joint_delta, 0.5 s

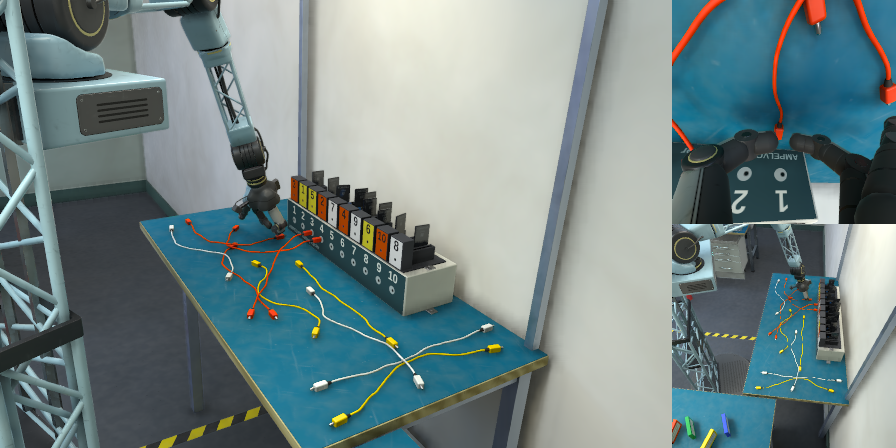R joints -29 81 -10 82 -20 -1 -29, 792 249 838, 35 1 -94, 20 98 8, 13, tips 0 -19 158, 30 125 157, 0 17 160, -30 125 157. Torso joints 843. Camera -370 -868 1493, 74 56 -37, 61 -79 4

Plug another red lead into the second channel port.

R383570363519631348567501t500500500i500500500m500500500r500500500
